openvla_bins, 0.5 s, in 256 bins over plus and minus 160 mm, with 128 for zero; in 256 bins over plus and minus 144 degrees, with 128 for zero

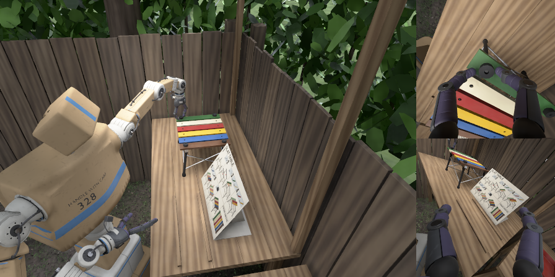R -263 315 1011, 54 -31 78, 81 -4 -58, 126, tips 0 -74 146, 0 74 147. L -183 -148 1724, -1 80 60, 65 -45 62, 36, tips 0 26 146, 0 -26 147. Base. Camera 1151, 1 -80 -60

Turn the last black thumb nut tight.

128 128 128 128 128 128 255 128 128 128 128 128 128 128 128 127 129 84 95 72 128 128 128 128 128 128 128 128 128
